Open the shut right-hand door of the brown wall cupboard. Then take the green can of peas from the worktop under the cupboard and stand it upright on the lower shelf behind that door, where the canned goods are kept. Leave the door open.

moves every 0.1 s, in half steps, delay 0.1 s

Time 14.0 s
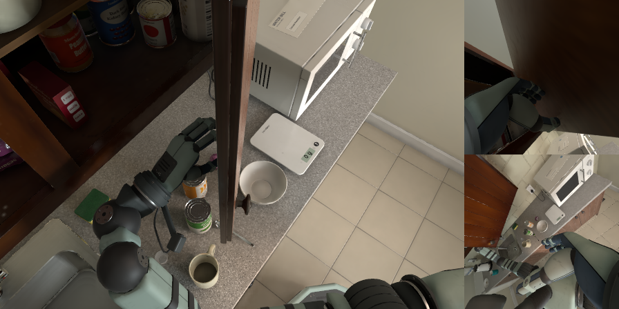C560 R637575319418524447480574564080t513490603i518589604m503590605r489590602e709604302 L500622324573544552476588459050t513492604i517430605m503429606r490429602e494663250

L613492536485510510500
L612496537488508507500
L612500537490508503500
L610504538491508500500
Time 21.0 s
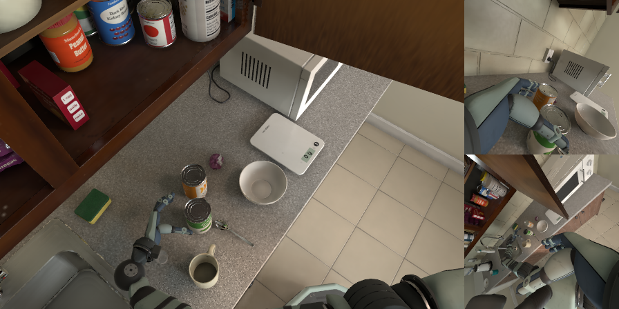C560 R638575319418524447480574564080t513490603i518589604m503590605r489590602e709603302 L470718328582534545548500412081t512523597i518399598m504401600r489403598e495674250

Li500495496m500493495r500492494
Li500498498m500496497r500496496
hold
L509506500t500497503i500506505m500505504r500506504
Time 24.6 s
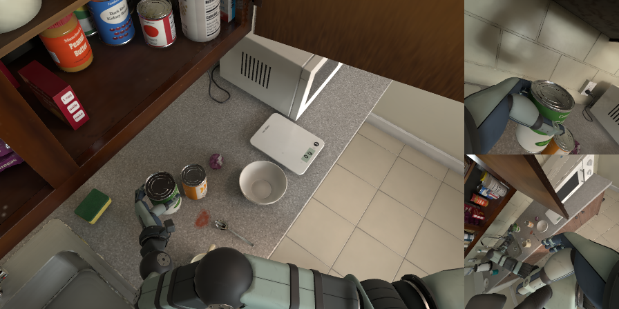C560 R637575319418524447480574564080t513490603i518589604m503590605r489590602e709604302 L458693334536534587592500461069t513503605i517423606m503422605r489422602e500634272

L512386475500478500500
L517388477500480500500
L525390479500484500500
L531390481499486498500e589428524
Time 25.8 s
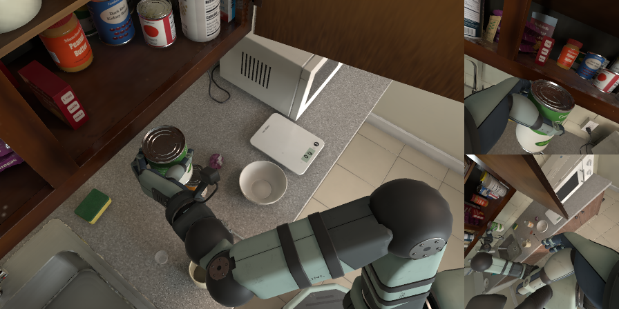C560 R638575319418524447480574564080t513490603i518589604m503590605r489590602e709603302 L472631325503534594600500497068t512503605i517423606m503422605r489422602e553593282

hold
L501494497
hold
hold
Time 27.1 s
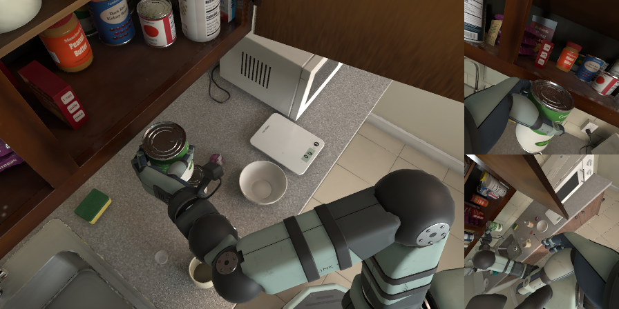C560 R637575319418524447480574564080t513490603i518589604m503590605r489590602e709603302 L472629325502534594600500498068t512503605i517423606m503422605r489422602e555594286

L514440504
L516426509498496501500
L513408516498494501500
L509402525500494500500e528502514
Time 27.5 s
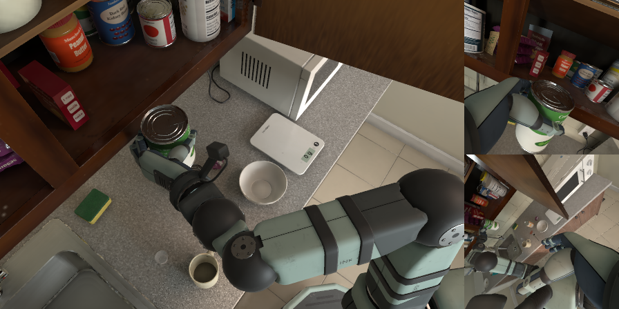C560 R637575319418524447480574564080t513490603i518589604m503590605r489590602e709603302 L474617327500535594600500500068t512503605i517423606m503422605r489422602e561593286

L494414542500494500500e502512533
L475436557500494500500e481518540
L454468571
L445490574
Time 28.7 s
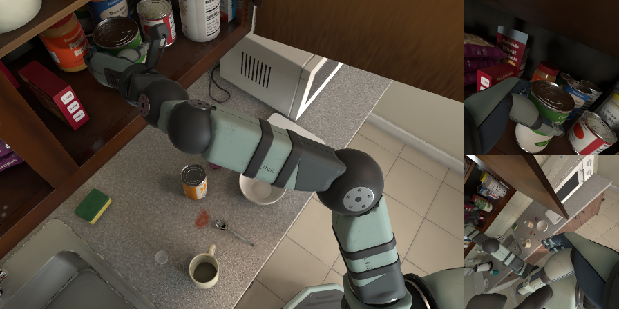C560 R637575319418524447480574564080t513490603i518589604m503590605r489590602e709603302 L451605365494534594600500506069t511504605i517423606m503422605r489422602e542604299

L501516502
L505516497
L502516499
L497514499
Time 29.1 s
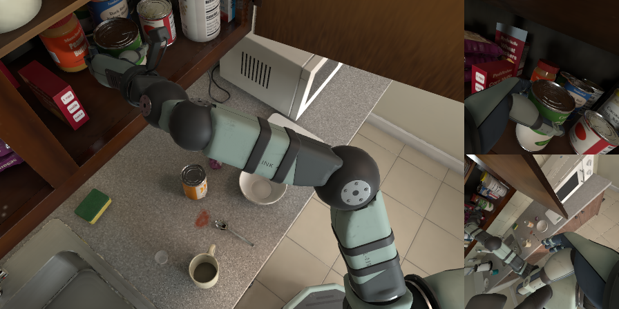C560 R638575318418523447480574564080t513490603i518589604m503590605r489590602e709603302 L451607366493534594600502507069t512504605i519423606m504422605r490422602e541606302

hold
hold
L499510498t501470501i498517500m500512499r500506501
L501506497t500490502i499506501m500504500r500502500
L500504496t500501500i500499500m500499500r500499500
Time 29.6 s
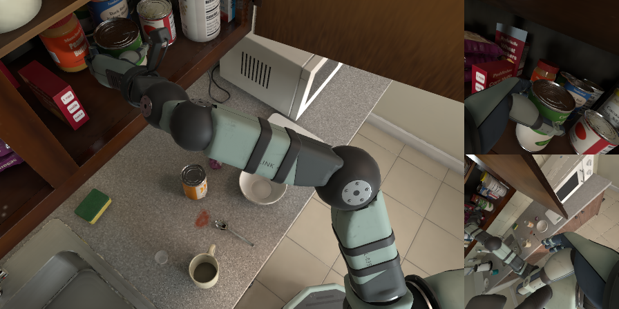C560 R638575319418523447480574564080t513490603i518589604m503590605r489590602e709603302 L451607366493534594600502507069t513504605i519423606m504422605r490422602e542606302

L502500495
Lt500499500r500499500
L502496492t500499500i500499500m500499500
L507496480t501500500i500497500m500497500r500497500
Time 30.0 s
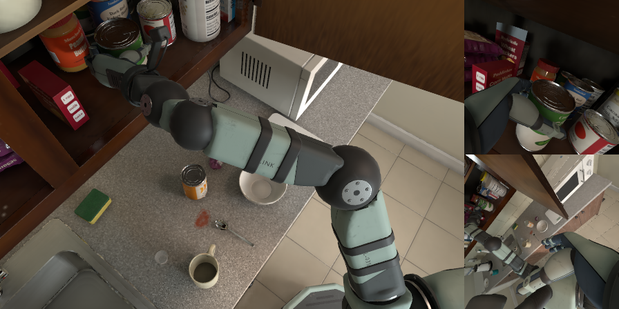C560 R638575319418524447480574564080t513490603i518589604m503590605r489590602e709603302 L451607366494534594600501507075t512508604i519421606m504420605r490420602e542606301

L514494467t501505498i500494500m499491500r500493500
L523490455t501509496i499489497m499488498r500487499
L533488448499500498500t500509496i499489496m499489497r500488497
L543486442
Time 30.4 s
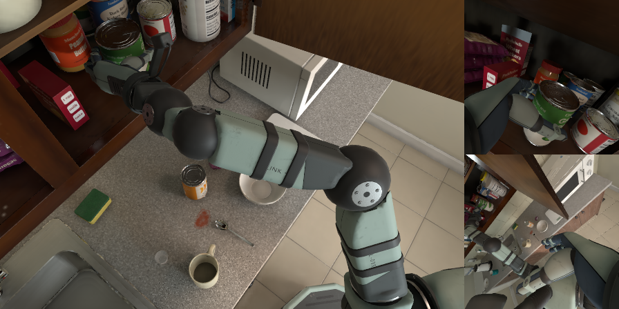C560 R637575319418524447480574564080t513490603i518589604m503590605r489590602e709603302 L453606360494534594600500507081t513512602i519414605m504412605r490413602e545603300

L553484439499502498500t500501499
L564480433t500499500r500499500e558478484
L571480429499502498500t500499501
L571482434
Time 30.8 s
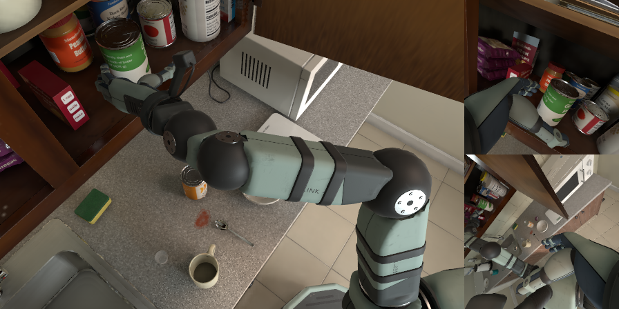C560 R638575319418524447480574564080t513490603i518589604m503590605r489590602e709603302 L463603348494535594600499506081t513516600i518406602m503406603r490405599e556598296

L561486441
L545490457
L529494470
L513498486
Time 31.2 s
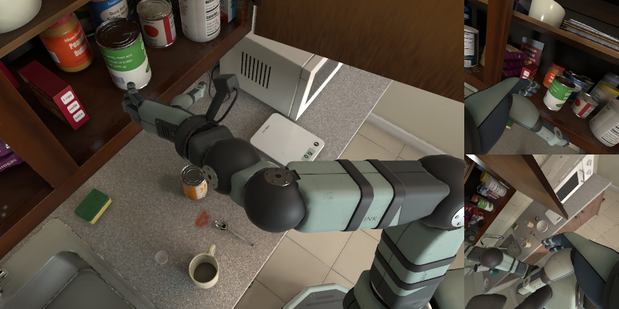C560 R638575319418523447480574564080t513490603i518589604m503590605r489590602e709603302 L476600336495535594600498506081t513516601i518406602m503405602r490405599e567595291

hold
L498500496
hold
hold
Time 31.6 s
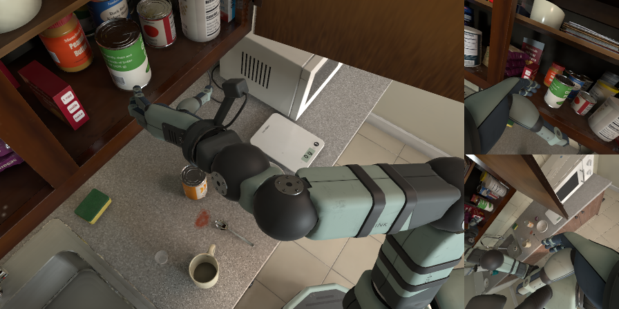C560 R638575319418523447480574564080t513490603i518589604m503590605r489590602e709603302 L478600335495535594600498506081t513516601i518406602m503405602r490405600e569595291

hold
L500498496
L498498496
hold
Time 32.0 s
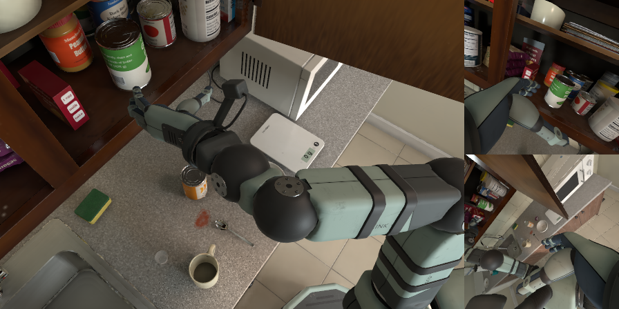C560 R638575319418524447480574564080t513490603i518589604m503590605r489590602e709603302 L478600334495535594600498506081t513516601i518406602m503405602r490405600e569595290

hold
hold
hold
hold
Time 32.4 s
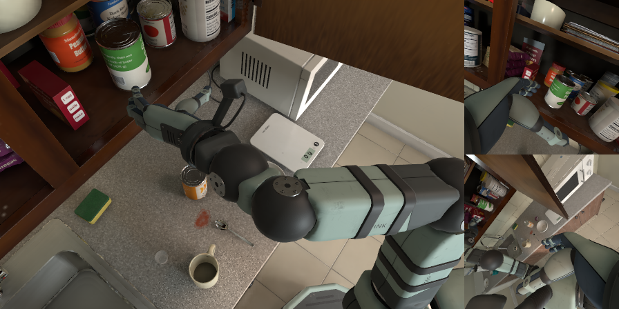C560 R638575319418524447480574564080t513490603i518589604m503590605r489590602e709603302 L477600334495535594600498506081t513516601i518406602m503405602r490405600e569594290

hold
hold
hold
hold
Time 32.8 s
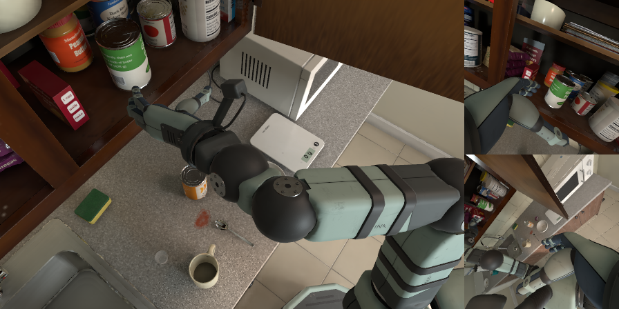C560 R638575319418524447480574564080t513490603i518589604m503590605r489590602e709603302 L478600334495535594600498506081t513516601i518406602m503405602r490405600e569594290

hold
hold
hold
hold
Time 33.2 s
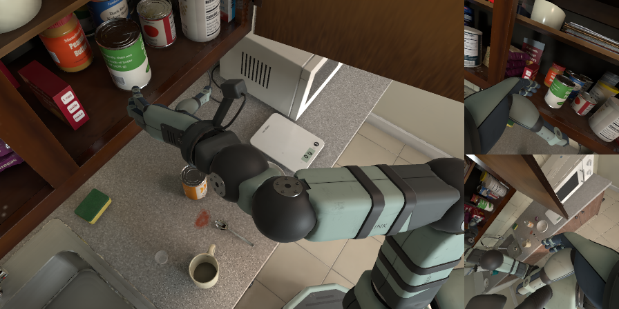C560 R638575319418524447480574564080t513490603i518589604m503590605r489590602e709603302 L478600334495535594600498506081t513516601i518406602m503405602r490405600e569594290

done
